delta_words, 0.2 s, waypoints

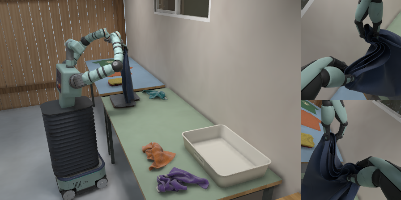R -249 466 2195, 0 99 11, 57 -9 82, 0, tips 15 52 100, 18 64 105, 3 62 105. L -321 460 2303, 4 100 6, -96 5 -26, 0, tips 13 -52 100, 18 -64 105, 4 -64 105. Base. Camera 939, -1 38 92, 100 3 0

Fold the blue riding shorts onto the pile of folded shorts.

R right 21 up 11 near 2 tipaway 3 tipright 1t502518488i499481496m500489496 L right 20 up 17 near 2 tipaway 3 tipright 1t504483488i499520495m500509497 B500500500
